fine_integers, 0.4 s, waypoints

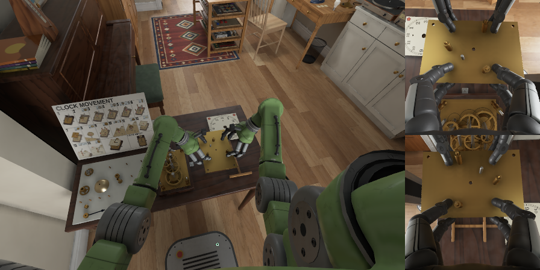R 480 -221 169, 0 51 -86, 100 -1 0, 71, tips 19 -43 146, 18 43 146, -18 43 147, -18 -43 147. L 480 -102 172, -1 -53 -85, -100 1 0, 70, tips 19 43 147, 18 -43 146, -18 -43 146, -18 43 147. Base. Camera 105 -16 860, 55 -12 -82, -21 -98 0
47992,-22134,16899,-19253,-19116,-5273,7057,1882,-4347,14646,1842,4309,14632,-1842,4285,14665,-1843,-4277,14656,47977,-10234,17222,18969,-19152,5369,6989,1853,4280,14674,1842,-4309,14650,-1842,-4313,14628,-1842,4305,14679,0,0,0

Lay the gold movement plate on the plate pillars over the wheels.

48997,-14292,17208,-18858,-19205,-5450,7111,1799,-4247,14646,1842,4365,14672,-1842,4521,14740,-1842,-4386,14665,48861,-4556,17392,18944,-19139,5559,6883,1751,4216,14617,1842,-4345,14716,-1842,-4148,14714,-1842,4321,14676,-9,13,0
